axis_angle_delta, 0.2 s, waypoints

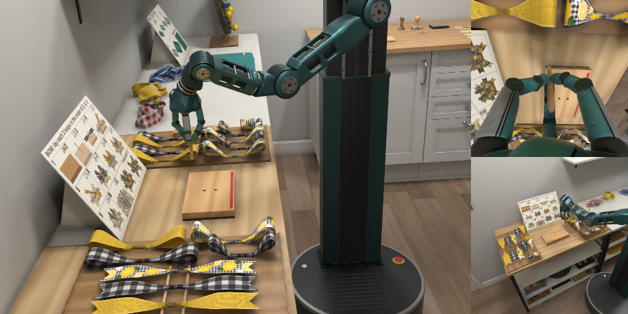R 250 -564 992, -2 1 -100, 47 88 -1, 4, tips 0 -10 152, 9 5 152, -9 5 152. Base. Camera 1773 -385 1633, -91 -3 -42, 0 100 -7

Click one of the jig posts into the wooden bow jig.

position: 6.0 1.3 -0.5; rotation: 0.00 0.00 1.00 5.5; gripper: 0.0; thumb: 0.0 1.2 -0.6; index: -1.6 -1.0 -1.0; middle: 1.6 -1.0 -1.0
base: 0.0 0.0 0.0
